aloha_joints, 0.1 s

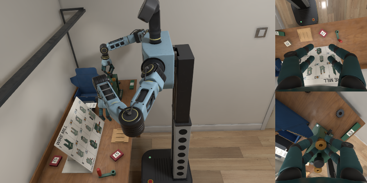R joints 38 71 -51 88 75 -78 157, 450 -448 1009, 0 0 -100, -81 -58 0, 16, tips 19 -16 131, 19 16 131, -19 16 131, -19 -16 131. L joints 60 74 -62 139 -96 96 144, 330 236 1141, -1 0 -100, 16 99 0, 37, tips 19 27 131, 19 -26 131, -19 -26 131, -19 26 131. Torso joints 889. Base. Camera 82 1052 1897, 7 -80 -59, -100 -3 -8
[1.042, 1.284, -1.084, 2.421, -1.682, 1.668, 2.505, 0.33, 0.019, 0.027, 0.131, 0.019, -0.026, 0.131, -0.019, -0.026, 0.131, -0.019, 0.026, 0.131, 0.656, 1.232, -0.884, 1.529, 1.308, -1.364, 2.742, 0.14, 0.019, -0.016, 0.131, 0.019, 0.016, 0.131, -0.019, 0.016, 0.131, -0.019, -0.016, 0.131, 0.889, 0.000, 0.000, 0.000]

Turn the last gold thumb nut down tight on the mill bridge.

[1.042, 1.284, -1.084, 2.421, -1.682, 1.668, 2.505, 0.33, 0.019, 0.027, 0.131, 0.019, -0.026, 0.131, -0.019, -0.027, 0.132, -0.019, 0.026, 0.131, 0.669, 1.245, -0.883, 1.542, 1.319, -1.380, 2.544, 0.14, 0.018, -0.016, 0.131, 0.019, 0.015, 0.131, -0.019, 0.016, 0.131, -0.019, -0.016, 0.130, 0.889, 0.000, 0.000, 0.000]
